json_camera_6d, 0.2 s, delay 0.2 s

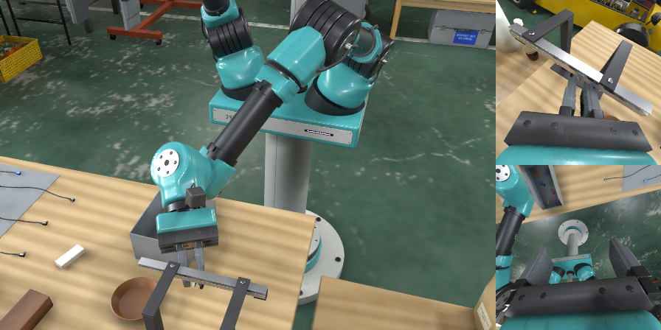R -250 -261 771, 1 78 62, -95 -19 25, 94. L -86 176 689, 17 89 -42, -98 12 -14, 12. Camera 693, -1 -78 -62
{"right": {"position": [-0.250, -0.261, 0.771], "rotation": [-0.315, 0.594, -0.740, -0.949, -0.191, 0.251], "gripper": 0.094}, "left": {"position": [-0.086, 0.176, 0.689], "rotation": [0.077, -0.438, -0.896, -0.982, 0.122, -0.144], "gripper": 0.012}}

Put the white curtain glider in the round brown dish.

{"right": {"position": [-0.250, -0.261, 0.771], "rotation": [-0.315, 0.594, -0.740, -0.949, -0.191, 0.251], "gripper": 0.094}, "left": {"position": [-0.086, 0.177, 0.689], "rotation": [-0.033, -0.430, -0.902, -0.998, -0.035, 0.053], "gripper": 0.012}}
